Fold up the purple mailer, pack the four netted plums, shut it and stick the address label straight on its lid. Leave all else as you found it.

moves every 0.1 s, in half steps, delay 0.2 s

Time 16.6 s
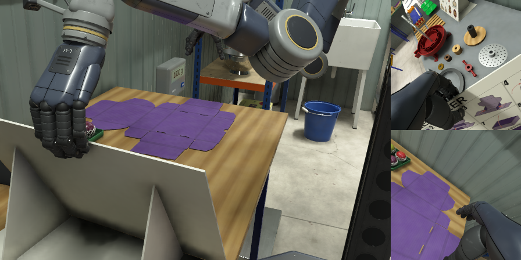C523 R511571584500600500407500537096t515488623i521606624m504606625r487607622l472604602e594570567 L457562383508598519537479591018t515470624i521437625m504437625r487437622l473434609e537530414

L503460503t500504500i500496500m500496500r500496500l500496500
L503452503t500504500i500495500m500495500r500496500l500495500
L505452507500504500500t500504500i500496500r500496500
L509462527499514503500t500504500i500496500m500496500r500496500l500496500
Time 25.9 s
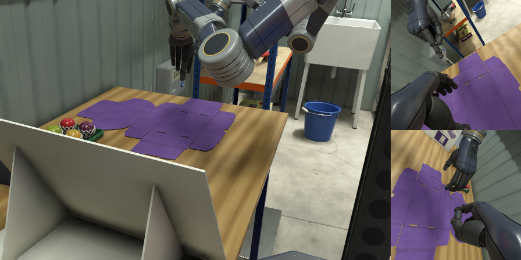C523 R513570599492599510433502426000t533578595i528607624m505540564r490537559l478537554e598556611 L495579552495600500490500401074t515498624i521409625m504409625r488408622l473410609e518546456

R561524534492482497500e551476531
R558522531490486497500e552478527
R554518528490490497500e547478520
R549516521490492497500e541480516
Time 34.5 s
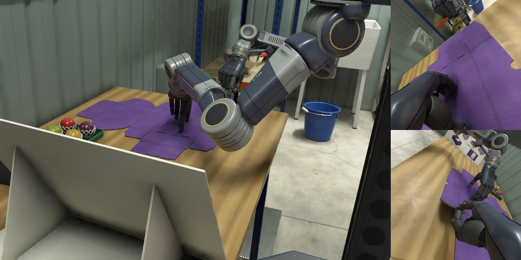C523 R539612606495600491452490413000t533578595i529608622m505540564r490537559l478537554e623582622 L496621553494600501489501401072t515496624i521408626m504409625r488408622l473410609e520583456

R509558529484500509500i500495502e506516483 Lt500502500
R504560509486500508500e501516482
R496544491488500507500i500496501
R492520480490500506500
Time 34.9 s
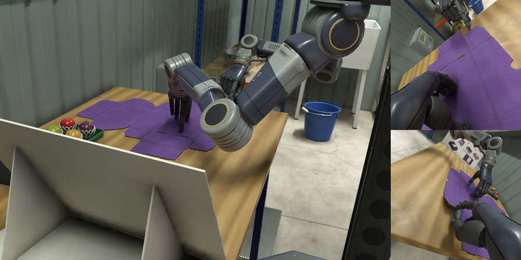C523 R541621612489598481454478414000t533578595i529614620m505540564r490537559l478537554e625585618 L496621553495600501489501401072t515495624i521408625m504409625r488408622l473410609e520583456

R493500477491500506500
R494486479491500506500
R494476479491500504500
R493468477
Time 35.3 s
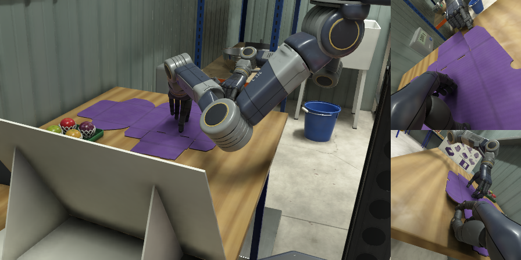C523 R539627609485595472455468417000t533578595i529610621m505540564r490537559l478537554e624588615 L496621553495600501489501401072t515496624i521408625m504409625r488408622l473409609e520583456

R490464470502500499500
R485464458506500498500
R480472445510500494500e495498504
R476484434516500491500e490496508
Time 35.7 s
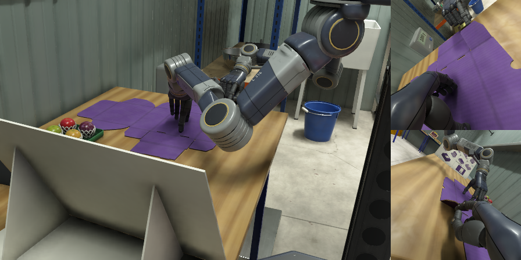C523 R538620604483594469455465418000t533578595i529609621m505540564r490537559l478537554e624589614 L496621553495600501489501401072t515496624i521408625m504409625r488408622l473409609e520583456

R477496434518500491500
R480506441516500491500i499501500
R484518455512500493500
R489526468i500502500
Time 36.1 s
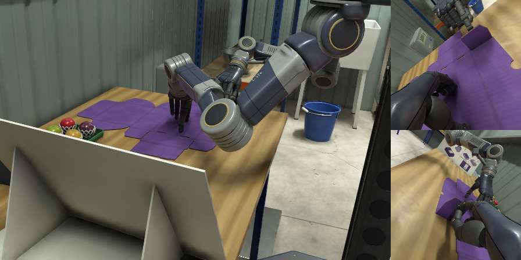C523 R534617591489597479454476415000t533578595i529609621m505540564r490537559l478537554e622589615 L496621553495600501489501401072t515496624i521408625m504409625r488408622l473409609e520583456

R494524481
R497512493
Ri500502499
hold
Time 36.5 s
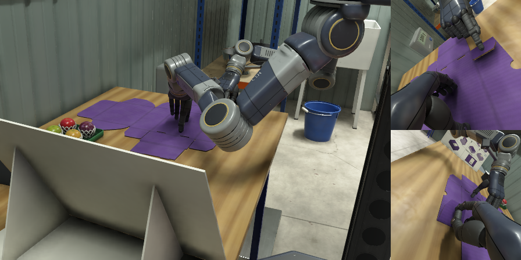C523 R531621584492598484453482414000t533578595i528610622m505540564r490537559l478537554e619590613 L496621553495600501489501401072t515496624i521408625m504409625r488408622l473409609e520583456

Ri500502499
Ri500501500
Ri501500500
R499502498
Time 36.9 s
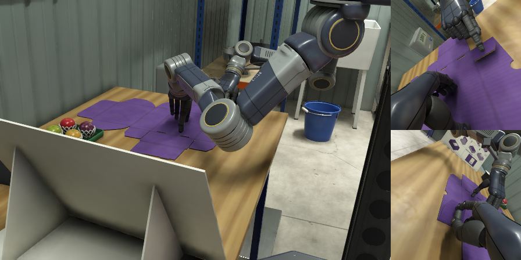C523 R531621584492598484453482414000t533578595i529612621m505540564r490537559l478537554e619590613 L496621553495600501489501401072t515496624i521408625m504409625r488408622l473409609e520583456

Ri501500499
hold
Ri500498500
Ri500497501
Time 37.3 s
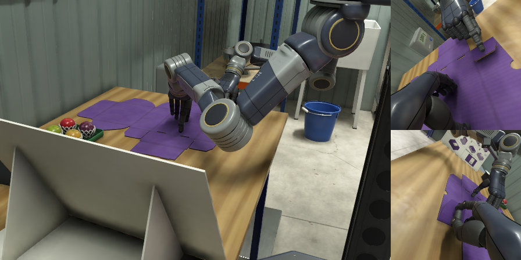C523 R531622584492598484453482414000t533578595i529612620m505540564r490537559l478537554e619590613 L496621553495600501489501401072t515496624i521408625m504409625r488408622l473409609e520583456

R501496502502500499500
R507470517504500499500
R513444538506500498500i499497501
R518440555507500497500e505462543
R515450565509500494500i499500500
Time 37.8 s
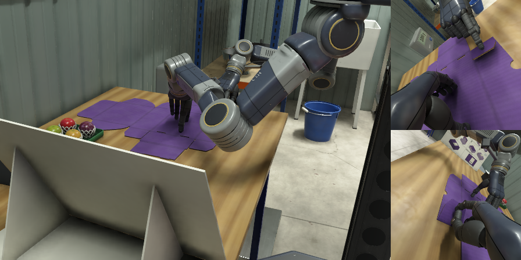C523 R532619586492599485453483413000t533578595i529610621m505540564r490537559l478537554e619589614 L496621553495600501489501401072t515496624i521408625m504409625r488408622l473409609e520583456

R491470568509504494500i500502500
R462490567505506496500
R439508563501508497500
R426518558502510499500e443472523
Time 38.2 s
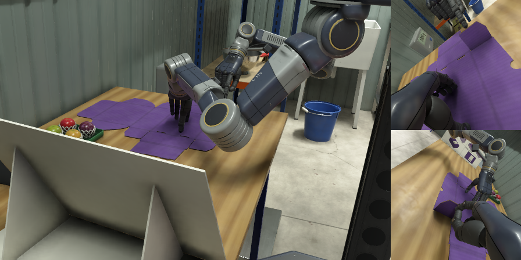C523 R534609600495599491451490413000t533578595i528609621m505540564r490537559l478537554e619581623 L496621553495600501489501401072t515496624i521408625m504409625r488408622l473409609e520583456

R421522556503510501500e438472518
R421522556503510501500e434474514
R420524554501512502500e430474509
R420524554501512502500
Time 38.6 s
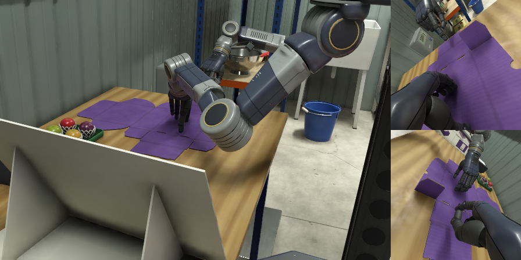C523 R519611613496600492446491417000t533578595i529610621m505540564r490537559l478537554e606575628 L496621553495600501489501401072t515496624i521408625m504409625r488408622l473409609e520583456

R424524552503510501500
R431528547502510499500
R450540527
R474548504
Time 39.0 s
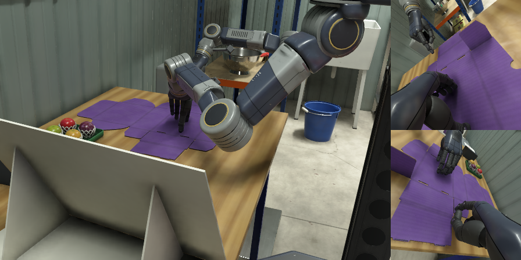C523 R502616625495600493439491421000t533578595i529610621m505540564r490537559l478537554e590569629 L496621553495600501489501401072t515496624i521408625m504409625r488408622l473409609e520583456

R488534492503502501500
R494512485
R495502483
R495502483
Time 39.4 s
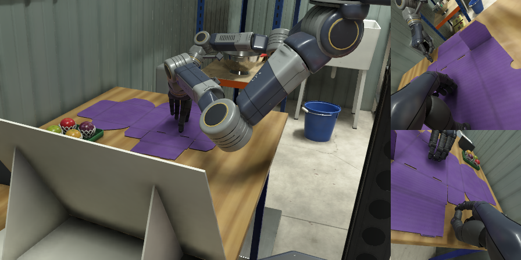C523 R494624628495600493437491423000t533578595i529610621m505540564r490537559l478537554e580568625 L496621553495600501489501401072t515496624i521408625m504409625r488408622l473409609e520583456

R497502488
R499504492
Ri502503499
Ri502503498
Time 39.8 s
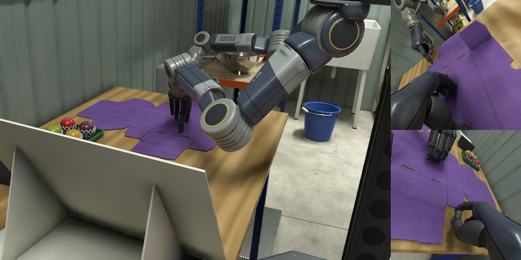C523 R493624626494600493436491423000t533578595i528607622m505540564r490537559l478537554e581569625 L496621553495600501489501401073t515496624i521408625m504409625r488408622l473409609e520583456

Ri502504498
hold
R500500494
R500496494i502504498
R500490494i503505498
R500484494
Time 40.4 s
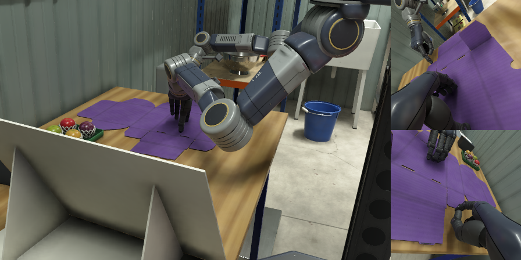C523 R493624626494600493436491424000t533578595i528607622m505540564r490537559l478537554e581569625 L496621553495600501489501401073t515496624i521408625m504409625r488408622l473409609e520583456

R499480492i503505499
R497476488i503505498e501488508
R496470484i503507498
R494468481i503509497
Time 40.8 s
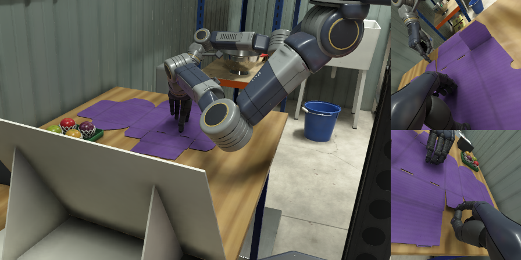C523 R493621625494600494436492424000t533578595i528606622m505540564r490537559l478537554e582568626 L496621553495600501489501401073t515496624i521408625m504409625r488408622l473409609e520583456

R493472477i503510496
R491476471i503510496
R491482473498498501500
R500496496495498504500i503512495
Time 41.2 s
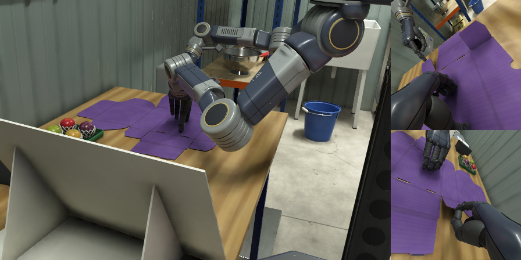C523 R492614623494600494436491424000t533578595i529606623m505540564r490537559l478537554e582566627 L496621553494600501489501401073t515496624i521408625m504409625r488408622l473409609e520583456

R508514519491498506500i503512495
R513538532490500508500
R513556533487500510500i498497501
R508560520487500512500i497493503
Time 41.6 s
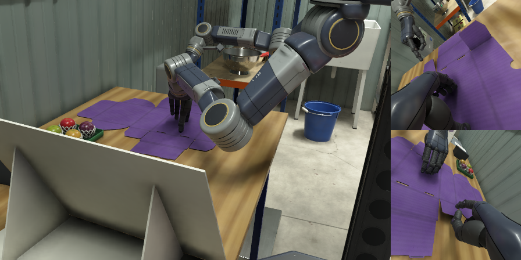C523 R493615624490599488437485424000t533578595i531617618m505540564r490537559l478537554e583567627 L496621553495600501489501401073t515496624i521408625m504408625r488408622l473409609e520583456

R500554500487500512500i498493503
R494534485490500508500i499496502
R491512478492500507500
R491492478492500507500
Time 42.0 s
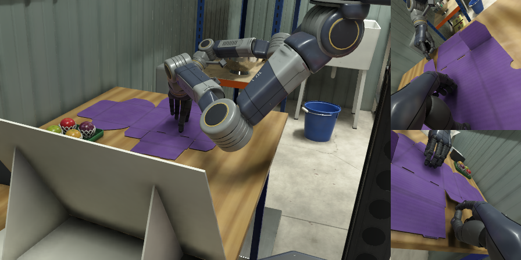C523 R494627626482596478439472426000t533578595i529611621m505540564r490537559l478537554e581571623 L496621553495600501489501401073t515496624i521408625m504408625r488408622l473409609e520583456

R494480481492500507500
R494470479495500504500e513502506
R491464473e514500507
R488464464501500497500e510500504
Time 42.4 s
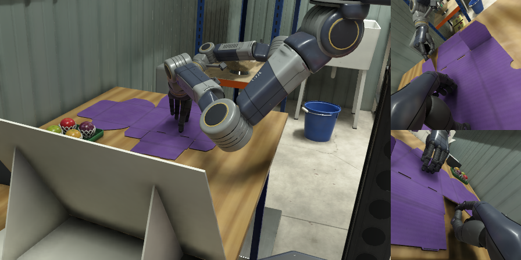C523 R492625622478594473440465428000t533578595i529609622m505540564r490537559l478537554e582574622 L496621553495600501489501401073t515496624i521408625m504409625r488408622l473409609e520583456

R483468453507500495500
R480478439511500491500i501502499
R477490432514500488500
R478502435516500487500
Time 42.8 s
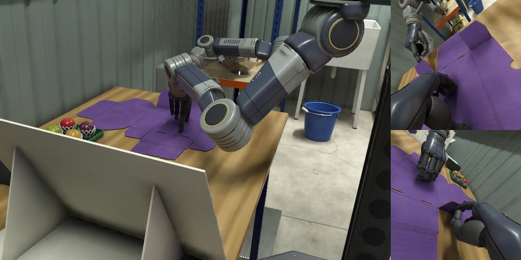C523 R489617614480595476440468427000t533578595i528609622m505540564r490537559l478537554e584574623 L496621553495600501489501401073t515496624i521408625m504409625r488408622l473409609e520583456

R481512447514500488500
R487522462508500493500
R492528475e491502493
R497520486
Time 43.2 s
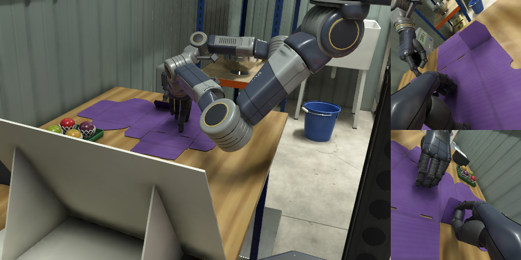C523 R485618601489598486437482424000t533578595i529610621m505540564r490537559l478537554e581574622 L496621553495600501489501401073t515496624i521408625m504409625r488408622l473409609e520583456

Ri500501500
hold
hold
R506470521504500499500i499500500
R514440544505500496500
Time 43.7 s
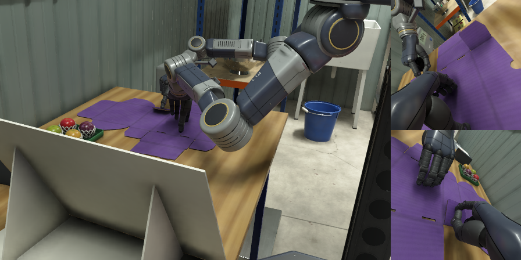C523 R485622599489598486437482424000t533578595i529611621m505540564r490537559l478537554e580574621 L496621553495600501489501401073t515496624i521408625m504409625r488408622l473409609e520583456

R518434562507500495500i499499500
R526446569508498493500i500499500
R544472571508494493500e519472527
R561498570505492496500e536488524
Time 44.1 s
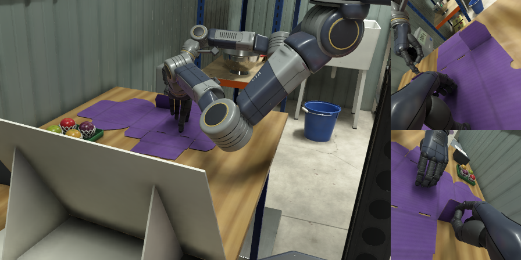C523 R487612608491599490437486424000t533578595i528611621m505540564r490537559l478537554e581569625 L496621553495600501489501401073t515496624i521408625m504408625r488408622l473409609e520583456

R573516568501490497500e544502517
R577524564500488500500e544506512
R579528561500486500500
R579528561501486497500
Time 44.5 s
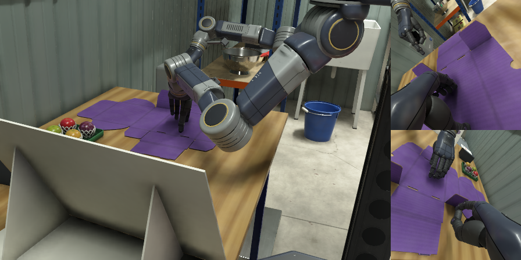C523 R500610624495600493441491420000t533578595i528610621m505540564r490537559l478537554e588566630 L496621553495600501489501401073t515496624i521408625m504409625r488408622l473409609e520583456

R576528560501488497500
R569532554500490500500
R545544531500492500500
R520550507
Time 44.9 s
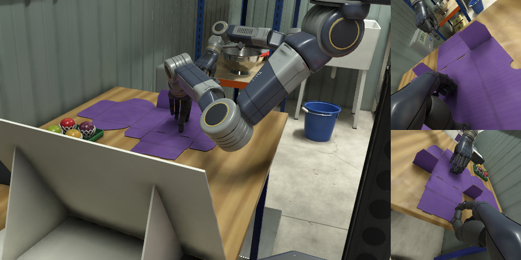C523 R517616638495600492449491414000t533578595i528610621m505540564r490537559l478537554e597568632 L496621553495600501489501401073t515496624i521408625m504409625r488408622l473409609e520583456

R503532492501498497500
R496510484e501500502
R493502481
R493502481
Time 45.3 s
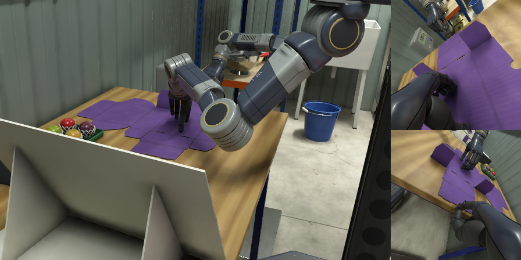C523 R524625642496600492453491412000t533578595i528610621m505540564r490537559l478537554e599570630 L496621553495600501489501401073t515496624i521408625m504409625r488408622l473409609e520583456

hold
hold
hold
R498502494
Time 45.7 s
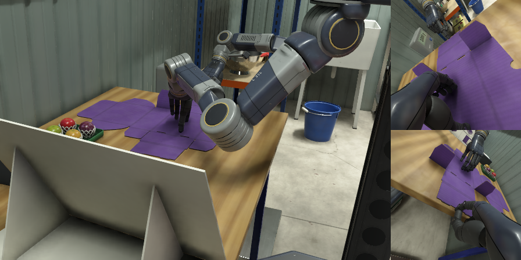C523 R523624639495600492453491412000t533578595i528608622m505540564r490537559l478537554e599570631 L496621553495600501489501401073t515496624i521408625m504409625r488408622l473409609e520583456

R497500493i501503499
R498496494
R498490494
R498482494i501505499
R497474493
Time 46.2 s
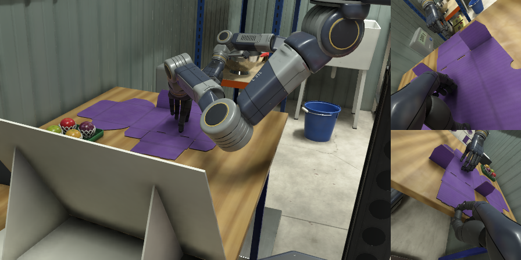C523 R523624639496600492453491412000t533578595i528607622m505540564r490537559l478537554e599570631 L496621553495600501489501401073t515496624i521408625m504409625r488408622l473409609e520583456

R496468491i502507498
R495464487i502505498
R493464481i502509496
R493466477i502510496
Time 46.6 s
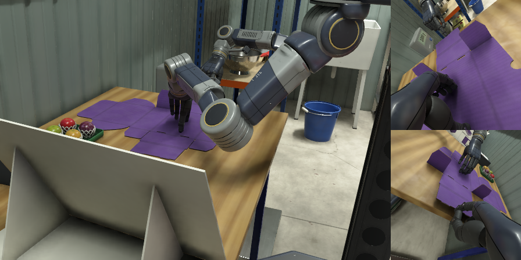C523 R523618638496600493453492412000t533578595i528606623m505540564r490537559l478537554e600569631 L496621553495600501489501401073t515496624i521408625m504409625r488408622l473409609e520583456

R492470475
R493476477i502512495
R499494498496500501500i502511495
R507514523493500503500
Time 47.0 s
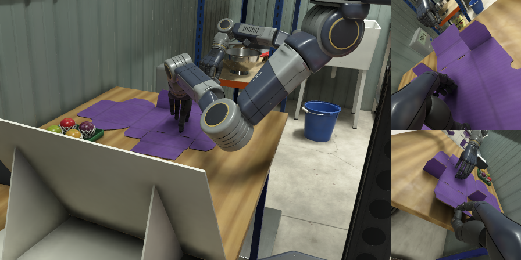C523 R521612635496600493452491412000t533578595i528607623m505540564r490537559l478537554e601568632 L496621553495600501489501401073t515496624i521408625m504409625r488408622l473409609e520583456

R512536536491500506500i500499500
R512554534493500505500i499495502e487500499
R505560517493500503500i499494502
R501554502493500503500
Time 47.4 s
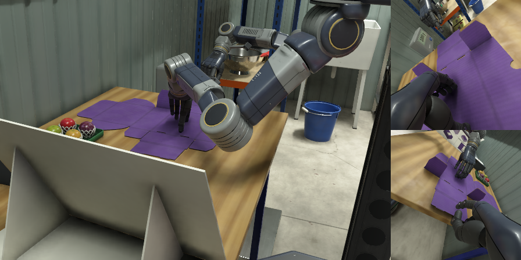C523 R523617640493599487453485413000t533578595i530615619m505540564r490537559l478537554e600569632 L496621553495600501489501401073t515496624i521408625m504408625r488408622l473409609e520583456

R497536486493500505500
R492514480491500506500i500500501
R492500480486500508500i499499501
R493494483480500510500i499500500
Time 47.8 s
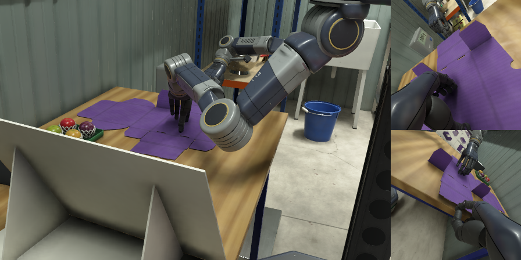C523 R523626640490598481454478414000t533578595i529610621m505540564r490537559l478537554e597571630 L496621553495600501489501401073t515496624i521408625m504409625r488408622l473409609e520583456

R493488481477500513500i500503499
R491484478477500513500
R490476470480500510500i501506498
R487466462487500505500i501506498
